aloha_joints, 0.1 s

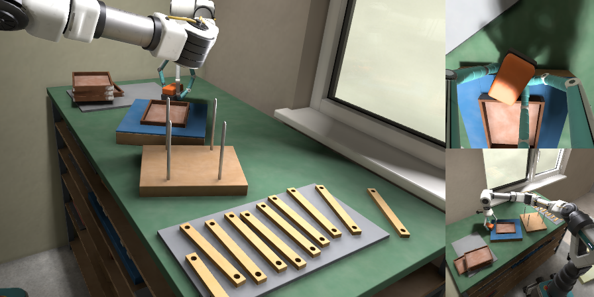R joints 51 66 -35 69 -108 100 -59, 529 -544 860, -3 4 -100, -60 -80 -1, 35, tips 0 -42 199, 4 14 194, -5 14 194. Torso joints 325. Base. Camera -731 -482 1290, 88 -17 -44, -15 -99 8
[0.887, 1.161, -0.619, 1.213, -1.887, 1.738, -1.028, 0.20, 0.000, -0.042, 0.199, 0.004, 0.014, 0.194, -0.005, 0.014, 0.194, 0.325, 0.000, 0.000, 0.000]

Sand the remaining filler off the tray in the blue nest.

[0.880, 1.157, -0.623, 1.252, -1.881, 1.738, -1.023, 0.12, 0.000, -0.008, 0.191, -0.008, -0.004, 0.186, 0.005, -0.010, 0.186, 0.325, 0.000, 0.000, 0.000]
